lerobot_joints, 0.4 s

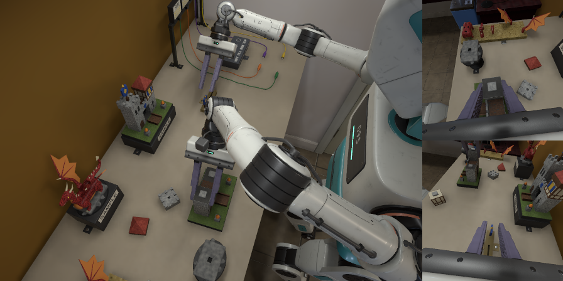R joints 67 38 -43 55 -79 94 -76, 590 -226 952, 3 72 -70, 100 -4 1, 29. L joints 123 2 -134 86 -65 89 155, 465 172 956, -1 58 -82, 100 3 1, 43. Torso joints 335. Base. Camera 349 446 1715, 17 -51 -84, -95 -31 0
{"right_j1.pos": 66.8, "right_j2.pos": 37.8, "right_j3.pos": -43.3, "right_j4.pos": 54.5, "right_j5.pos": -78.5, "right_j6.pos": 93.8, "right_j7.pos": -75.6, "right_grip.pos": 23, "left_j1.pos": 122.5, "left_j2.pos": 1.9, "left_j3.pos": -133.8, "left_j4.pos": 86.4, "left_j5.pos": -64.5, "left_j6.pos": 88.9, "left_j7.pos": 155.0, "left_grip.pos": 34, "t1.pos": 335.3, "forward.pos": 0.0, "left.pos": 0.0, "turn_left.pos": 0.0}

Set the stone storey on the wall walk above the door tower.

{"right_j1.pos": 66.9, "right_j2.pos": 37.7, "right_j3.pos": -43.4, "right_j4.pos": 54.3, "right_j5.pos": -78.5, "right_j6.pos": 93.9, "right_j7.pos": -75.6, "right_grip.pos": 23, "left_j1.pos": 122.5, "left_j2.pos": 1.9, "left_j3.pos": -133.8, "left_j4.pos": 86.6, "left_j5.pos": -64.4, "left_j6.pos": 88.7, "left_j7.pos": 155.2, "left_grip.pos": 26, "t1.pos": 334.1, "forward.pos": 0.0, "left.pos": 0.0, "turn_left.pos": 0.0}
